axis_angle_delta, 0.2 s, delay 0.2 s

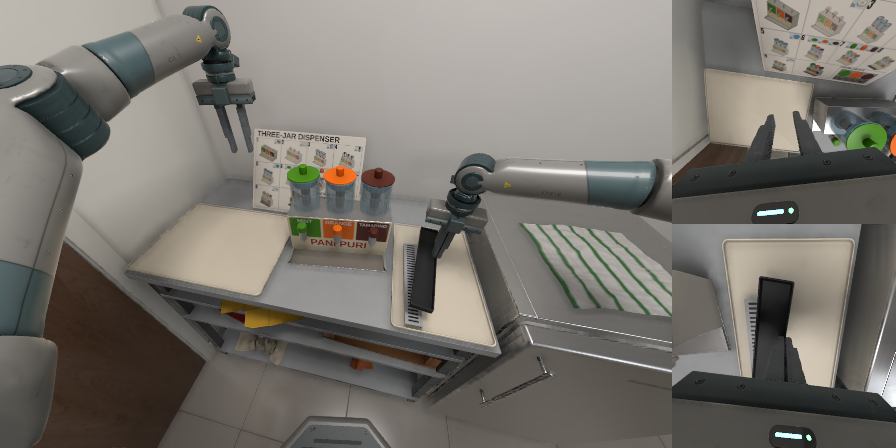R 577 -277 77, 1 1 -100, -32 -95 -1, 2. L 758 297 306, 0 0 -100, 11 -99 0, 34. Base. Head 2 42. Camera 139 2 578, 74 3 -67, 4 -100 0

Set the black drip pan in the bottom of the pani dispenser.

right position: -5.2 8.1 -0.3; rotation: 0.07 -0.03 -1.00 20.1; gripper: 0.0
left position: 0.1 0.0 -0.1
base: 0.0 0.0 0.0
